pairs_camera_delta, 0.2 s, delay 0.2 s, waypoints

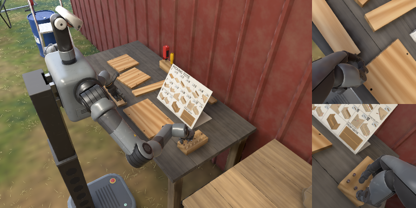R 169 220 1517, -8 72 69, 67 -47 58, 6, tips 17 30 123, 25 62 125, 6 44 75, -13 40 67. L -233 -25 1813, 63 77 -8, 10 -18 -98, 0, tips 35 -78 94, 29 -109 121, 6 -41 65, -13 -37 60. Base. Camera 2048, -1 -76 -66

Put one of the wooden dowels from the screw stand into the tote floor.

R: position x=+28 y=+18 z=-6 rotation rx=-0.2 ry=-5.8 rz=-13.9 thumb thumb_x=+0 thumb_y=+0 thumb_z=+0 index index_x=+0 index_y=+0 index_z=+0 middle middle_x=+0 middle_y=+0 middle_z=-1 ring ring_x=+0 ring_y=+0 ring_z=+0 | L: position x=+0 y=+0 z=-1 rotation rx=+0.1 ry=+0.0 rz=-0.1 thumb thumb_x=+0 thumb_y=+0 thumb_z=+0 index index_x=+0 index_y=+0 index_z=+0 middle middle_x=+0 middle_y=+0 middle_z=+1 ring ring_x=+0 ring_y=+0 ring_z=+0 | base forward=+0 left=+0 turn_left=+0.0
